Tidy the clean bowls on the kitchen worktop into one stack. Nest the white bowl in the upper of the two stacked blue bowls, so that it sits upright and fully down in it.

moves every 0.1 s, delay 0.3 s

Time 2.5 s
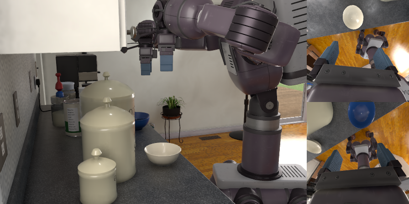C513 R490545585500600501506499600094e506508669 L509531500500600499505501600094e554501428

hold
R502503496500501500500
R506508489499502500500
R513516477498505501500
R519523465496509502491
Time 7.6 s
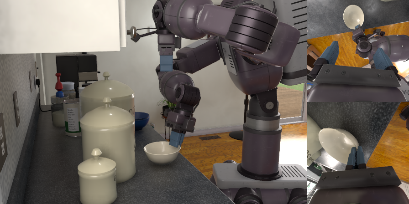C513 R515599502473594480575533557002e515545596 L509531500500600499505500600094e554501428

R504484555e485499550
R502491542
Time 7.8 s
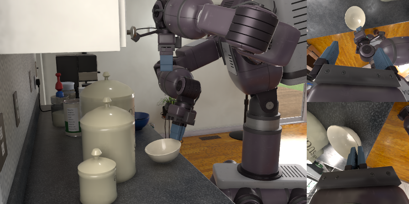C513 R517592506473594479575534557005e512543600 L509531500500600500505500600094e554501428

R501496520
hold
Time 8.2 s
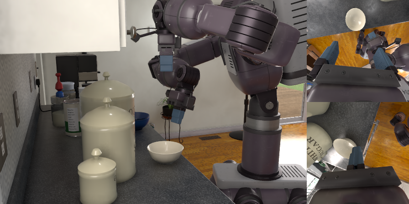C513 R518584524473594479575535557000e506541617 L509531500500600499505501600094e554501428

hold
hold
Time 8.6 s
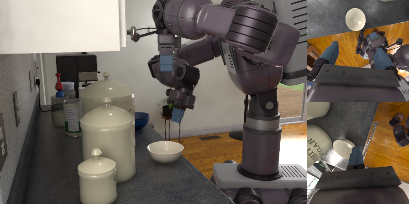C513 R518584525473594479575534557000e506541618 L509531500500600499505501600094e554501428

R503507475500498500500
R504509467500497500500
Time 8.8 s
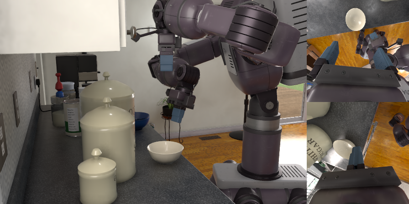C513 R518584525473594479575534557000e506541618 L509531500500600499505501600094e554501428

R504512466500497500500
R502513471500497500500
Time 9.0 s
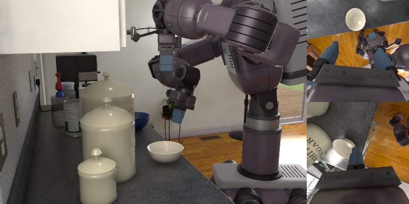C513 R518585523473594479575534557000e507541616 L509531500500600499505501600094e554501428

R500512480
R499509489
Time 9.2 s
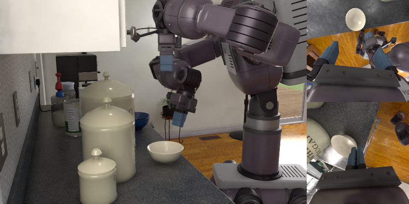C513 R519587517473594479574534559009e508542610 L509531500500600499505501600094e554501428

R499506496
hold
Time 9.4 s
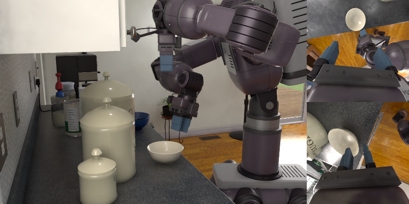C513 R520589511474594479572534560030e510542604 L509531500500600499505501600094e554501428

hold
hold
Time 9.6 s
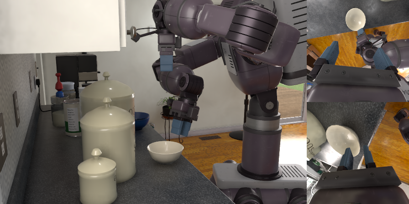C513 R520591508474594479572534560030e511543602 L509531500500600499505501600094e554501428

R498505499500499501500
R496512498500497501500
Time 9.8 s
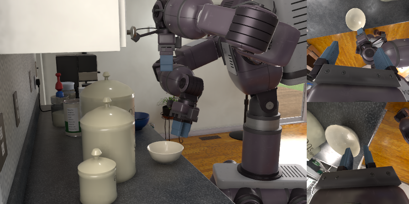C513 R520592508474594478572534560030e512543602 L509531500500600499505501600094e554501428

R494518497500496500500
R494519496499497500500
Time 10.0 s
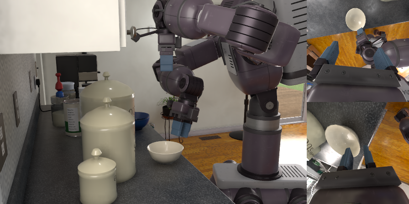C513 R520592508474594478572534561030e512543602 L509531500500600499505501600094e554501428

R495515497
R497510498500499500500
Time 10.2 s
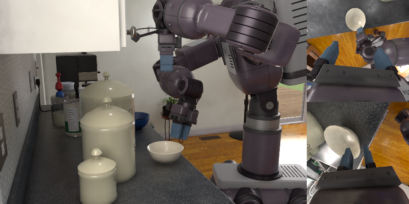C513 R519595507474594478570534562030e512544602 L509531500500600499505501600094e554501428

hold
hold
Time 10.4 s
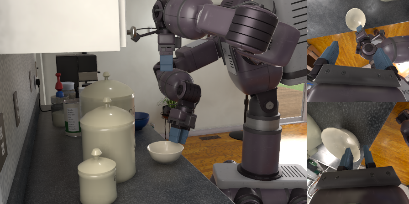C513 R517599506474594477569535563030e512545602 L509531500500600499505501600094e554501428

hold
R500500500500500500470
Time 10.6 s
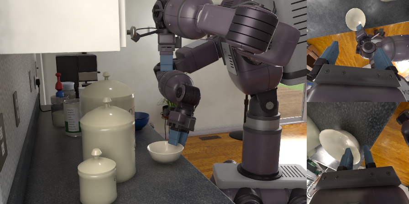C513 R517600506474594477569535564030e513546602 L509531500500600499505501600094e554501428

hold
hold
hold
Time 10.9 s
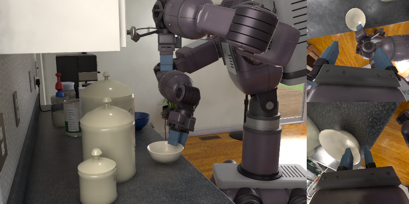C513 R517601506475594477569535564030e513546601 L509531500500600499505501600094e554501428

hold
hold
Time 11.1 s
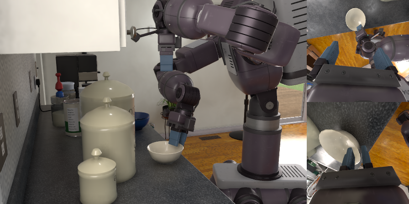C513 R517601506475594477569534564014e513546601 L509531500500600499505501600094e554501428

hold
hold
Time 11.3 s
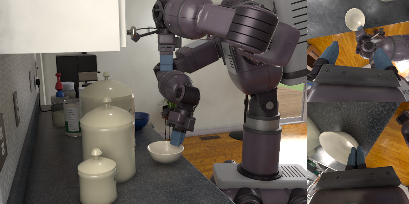C513 R517601506474594477569535564002e513546601 L509531500500600499505501600094e554501428

R501494500
R501487503
R501475510
R502468521
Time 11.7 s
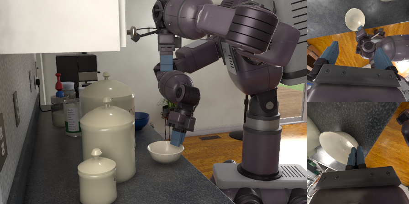C513 R517601506474594477569535564002e513546602 L509531500500600499505501600094e554501428

R503467535e486490533
R502473546
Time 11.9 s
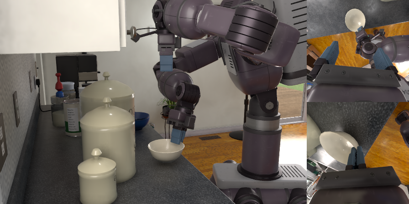C513 R517598507475594477569534564002e512545602 L509531500500600500505500600094e554501428

R500480553
R497485556499501501500
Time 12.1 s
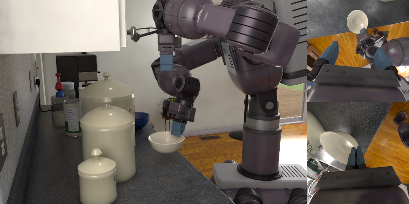C513 R517591512475594477569534564002e510542605 L509531500500600500505500600094e554501428

R495489557
R492491557
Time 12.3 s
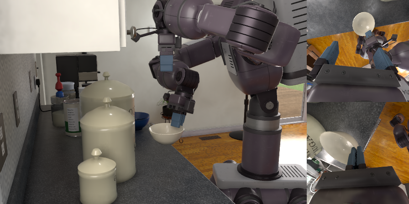C513 R518586521475594477569534564002e507541613 L509531500500600500505500600094e554501428

R489492556500501500500
R488493556
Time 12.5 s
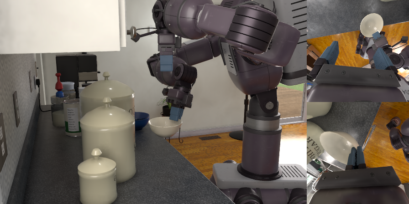C513 R517584532475594477569534563002e505540623 L509531500500600500505500600094e554501428

R486494555499501500500
R484495555
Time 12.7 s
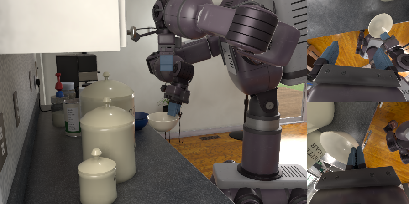C513 R515582544475594477569534563002e504538635 L509531500500600500505500600094e554501428

R481496554
R478497553500501501500
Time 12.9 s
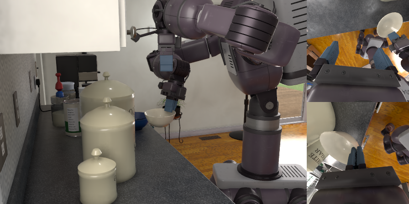C513 R513581555475594477570534563002e504536646 L509531500500600500505500600094e554501428

R476499552
R474500551
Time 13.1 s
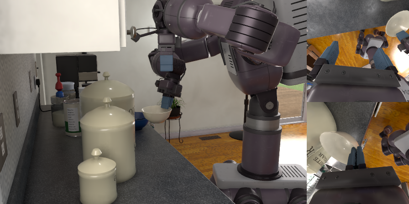C513 R509580565475594476570534562002e506535659 L509531500500600500505500600094e554501428

R472501548499501501500
R471501543
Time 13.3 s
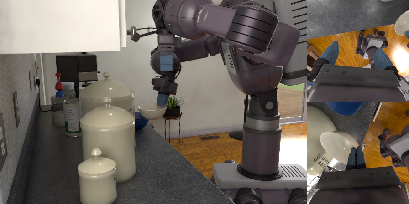C513 R505580576475594477571534562002e509532670 L509531500500600500505500600094e554501428

R473502535
R477502528
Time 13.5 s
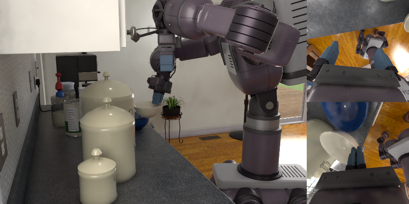C513 R499580586475594477571534562002e514530681 L509531500500600500505500600094e554501428

R483502519
R489500512
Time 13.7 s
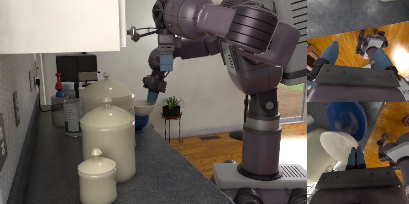C513 R493581594475594476571535561002e518527689 L509531500500600499505500600094e554501428

R495499505
hold
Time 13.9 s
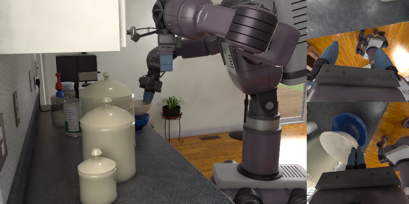C513 R489582599475594477571534561002e521526693 L509531500500600499505501600094e554501428

hold
R500503500499500501500
